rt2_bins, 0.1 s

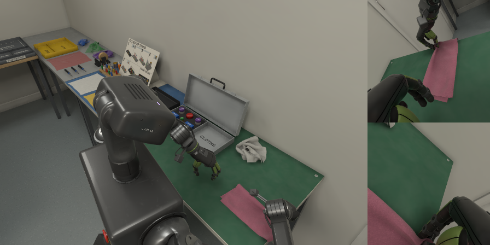R 527 -142 20, 0 -1 -100, 98 18 0, 0, tips 12 37 124, 22 51 126, 7 51 125, -10 43 56, -22 42 51. L 352 125 134, 0 0 -100, -71 70 0, 50, tips 15 -15 124, 24 -79 125, 6 -79 125, -10 -40 66, -22 -39 60. Base. Camera -51 -407 937, 39 68 -62, 86 -52 -2

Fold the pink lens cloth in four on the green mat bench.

0 128 125 128 129 129 130 255 128 128 128 128 128 128 128 128 128 128 128 128 128 128 128 128 128 128 128 128 128 124 128 128 128 128 128 128 128 128 128 128 128 128 128 128 128 128 128 128
